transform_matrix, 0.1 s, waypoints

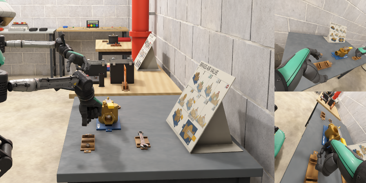R 442 -262 47, 1 0 -100, 40 92 0, 6, tips 18 31 106, 18 62 108, 7 44 65, -10 41 59, -21 40 53. L 479 309 173, -20 -78 -59, -97 25 1, 67, tips 15 -6 124, 23 -87 125, 6 -88 125, -10 -41 66, -21 -39 59. Base. Camera 198 -1936 534, 25 95 -20, 97 -25 0
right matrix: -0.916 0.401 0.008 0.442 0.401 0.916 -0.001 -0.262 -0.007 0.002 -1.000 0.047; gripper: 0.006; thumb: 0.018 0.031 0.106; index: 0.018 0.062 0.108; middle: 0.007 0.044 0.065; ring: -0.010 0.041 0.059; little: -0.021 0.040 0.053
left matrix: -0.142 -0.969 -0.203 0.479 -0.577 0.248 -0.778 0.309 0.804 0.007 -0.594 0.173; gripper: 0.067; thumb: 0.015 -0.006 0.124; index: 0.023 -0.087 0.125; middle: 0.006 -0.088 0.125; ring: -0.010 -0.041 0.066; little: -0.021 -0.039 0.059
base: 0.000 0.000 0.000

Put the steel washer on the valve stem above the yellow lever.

right matrix: -0.809 0.587 0.006 0.456 0.587 0.809 -0.003 -0.241 -0.007 0.001 -1.000 0.079; gripper: 0.000; thumb: 0.018 0.032 0.105; index: 0.019 0.058 0.106; middle: 0.007 0.045 0.064; ring: -0.010 0.042 0.057; little: -0.021 0.041 0.052
left matrix: -0.142 -0.969 -0.204 0.478 -0.580 0.248 -0.776 0.309 0.802 0.008 -0.597 0.172; thumb: 0.015 -0.006 0.125; index: 0.023 -0.088 0.125; ring: -0.010 -0.041 0.065
base: 0.001 0.000 0.001
